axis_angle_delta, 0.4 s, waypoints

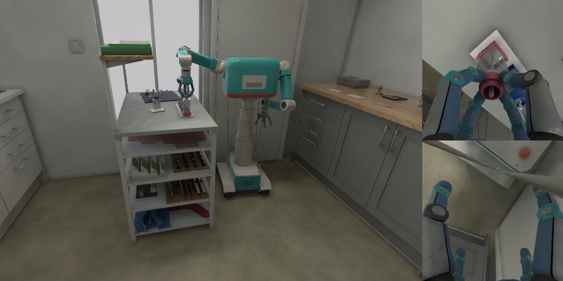R 131 -214 579, -1 0 -100, 98 -21 -1, 126, tips 0 -73 123, 72 0 123, 0 72 123, -72 0 123. L -390 533 991, 0 0 -100, -21 98 0, 26, tips 0 20 122, 21 0 122, 0 -20 122, -19 0 122. Base. Camera -1876 575 1356, 90 -13 -42, -13 -99 2

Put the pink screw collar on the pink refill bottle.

right position: 0.0 0.0 0.0
left position: 0.0 -0.1 -0.2; rotation: -0.01 -0.01 -1.00 53.9; gripper: 1.2; thumb: 0.0 -1.5 -0.8; index: -2.4 0.0 -1.3; middle: 0.0 2.2 -1.2; ring: 2.4 0.0 -1.4
base: 0.0 0.0 0.0
